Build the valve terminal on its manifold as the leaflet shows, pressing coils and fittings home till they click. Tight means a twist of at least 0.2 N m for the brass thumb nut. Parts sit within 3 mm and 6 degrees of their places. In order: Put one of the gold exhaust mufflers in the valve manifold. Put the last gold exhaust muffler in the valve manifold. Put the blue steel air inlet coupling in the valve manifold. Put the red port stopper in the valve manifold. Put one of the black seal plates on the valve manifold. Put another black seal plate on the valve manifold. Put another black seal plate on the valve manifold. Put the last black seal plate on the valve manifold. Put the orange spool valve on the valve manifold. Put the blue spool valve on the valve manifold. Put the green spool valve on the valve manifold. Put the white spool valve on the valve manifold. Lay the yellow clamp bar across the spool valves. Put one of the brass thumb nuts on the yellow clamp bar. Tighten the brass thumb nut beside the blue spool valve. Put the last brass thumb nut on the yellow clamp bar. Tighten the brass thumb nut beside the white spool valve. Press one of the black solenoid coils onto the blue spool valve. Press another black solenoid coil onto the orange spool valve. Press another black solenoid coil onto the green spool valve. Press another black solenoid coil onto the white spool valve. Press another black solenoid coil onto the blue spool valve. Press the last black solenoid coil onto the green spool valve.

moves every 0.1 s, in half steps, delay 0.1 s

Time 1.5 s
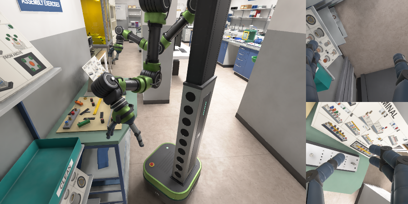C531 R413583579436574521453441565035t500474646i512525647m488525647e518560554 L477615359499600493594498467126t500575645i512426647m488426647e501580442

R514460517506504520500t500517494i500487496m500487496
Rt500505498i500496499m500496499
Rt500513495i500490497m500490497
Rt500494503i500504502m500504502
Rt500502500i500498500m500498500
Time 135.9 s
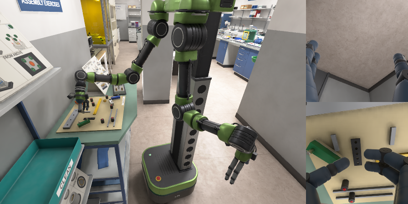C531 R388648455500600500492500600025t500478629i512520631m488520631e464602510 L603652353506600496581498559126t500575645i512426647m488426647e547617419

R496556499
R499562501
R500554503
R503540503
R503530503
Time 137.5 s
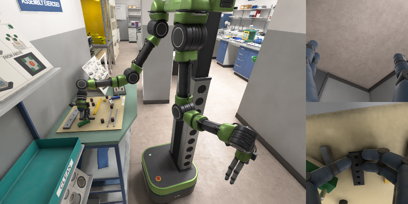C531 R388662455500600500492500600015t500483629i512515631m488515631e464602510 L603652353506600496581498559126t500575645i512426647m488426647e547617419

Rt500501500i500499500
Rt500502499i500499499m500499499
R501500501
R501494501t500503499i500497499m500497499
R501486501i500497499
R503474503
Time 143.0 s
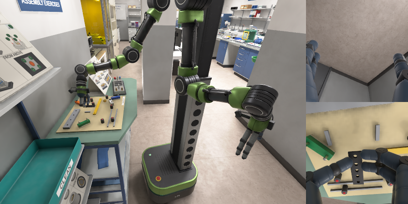C531 R391639466500600500490499600012t500485629i512514631m488514631e467565515 L603613353506600496581498559126t500575645i512426647m488426647e547577419

R534476633503494500500
R535482637503494500500
R535486637503494500500
R535488637503494500500
R534490639504494499500
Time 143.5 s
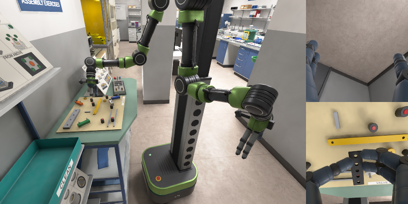C531 R397635494499600502486498599012t500485628i512514632m488514631e480572527 L603613353506600496581498559126t500575645i512426647m488426647e547577419

R534494639504494499500
R534496639504494499500
R534498639503494500500
R537498639503494500500
R535500637503494500500
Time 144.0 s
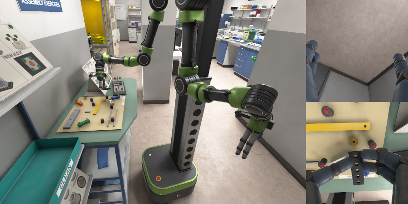C531 R404634523499600503481497598012t500485628i512514632m488514631e488575534 L603612353506600496581498559126t500575645i512426647m488426647e547577419

R535500637503494500500
R534502639503494500500
R537504639506494503500
R535506637507494507500
R537510636510494513500
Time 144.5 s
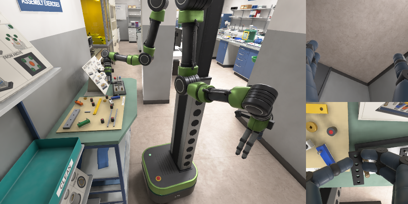C531 R412634552496600505477494597012t500485628i512514632m488514631e491575539 L603612353506600496581498559126t500575645i512426647m488426647e547577419

R535516632511494514500
R528536610506496503500t500503499i500497498m500496497
R520558582500496492500
R510566547497498486500
R504562521497498489500
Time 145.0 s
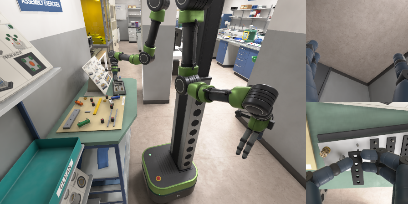C531 R417643572495600507474492596012t500485629i512514631m488514630e490575545 L603612353506600496581498559126t500575645i512426647m488426647e547577419

R501540507499500493500
hold
hold
R503500500
hold
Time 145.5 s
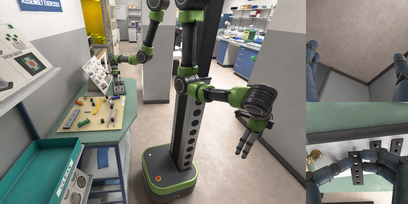C531 R417648573499600506474494596012t500485629i512514631m488514630e487574546 L603612353506600496581498559126t500575645i512426647m488426647e547577419

hold
R497504500499500507500
R497508500497500511500
R499510499496500510500
R501510499
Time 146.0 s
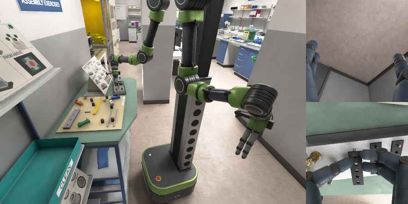C531 R416649573494600505474494596012t500485629i512514631m488514630e488574546 L603612353506600496581498559126t500575645i512426647m488426647e547577419

R501510499
R500510500
R500510500
R501510501
R501510501
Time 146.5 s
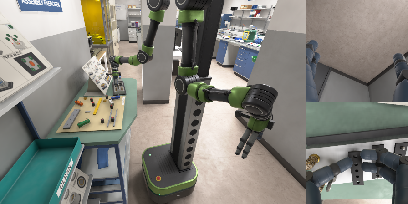C531 R416651573493600504474494596012t500484629i512514631m488514630e488574546 L603612353506600496581498559126t500575645i512426647m488426647e547577419

R501510501m500497500
R503512500
R503510500
R503508500
hold
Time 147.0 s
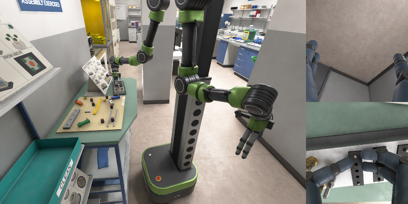C531 R416654573494600504474494596012t500485629i512514631m488514631e487574546 L603612353506600496581498559126t500575645i512426647m488426647e547577419

hold
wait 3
Rt500502499i500499500m500498499
Rt500499500i500499500m500499500
Rt500498500i500502500m500502500
Rt500497500i500503500m500503500
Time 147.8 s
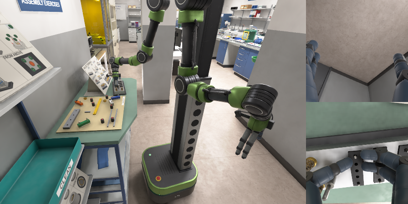C531 R416654573494600504474494596013t500484629i512514631m488514631e487574546 L603612353506600496581498559126t500575645i512426647m488426647e547577419

Rt500497500i500505500m500505500
hold
hold
hold
R501492501
R501482501
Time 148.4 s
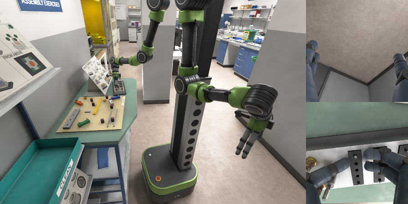C531 R416654573493600504474494597020t500481629i512519631m488519631e487574546 L603612353506600496581498559126t500575645i512426647m488426647e547577419

R503464500500500503500
R503448500501500504500m500500499
R503442500507500513500
R503444500514500523500
R506454497518500533500
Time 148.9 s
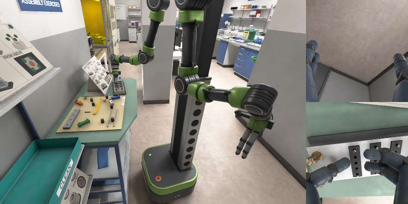C531 R416645573489599507475491596020t500481629i512519631m488518630e493575543 L603612353506600496581498559126t500575645i512426647m488426647e547577419

R506462497521500538500
R507466496523500540500
R507468499523500540500
R504468499524500541500
R504468499524500541500
